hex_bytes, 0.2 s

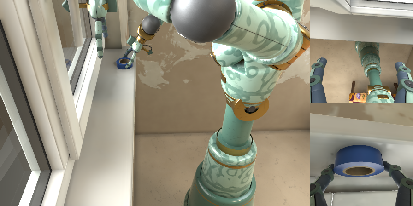R -113 531 964, -57 81 -14, 25 0 -97, 56, tips 0 -37 97, 0 30 97. L -111 260 555, 0 100 0, -4 0 100, 83, tips 0 50 96, 0 -49 97. Camera 547, 0 60 80, 100 0 0

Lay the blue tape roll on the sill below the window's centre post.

7F18037F080080080084A8008507DA8007E37F0800800800800800800000800800800800800800
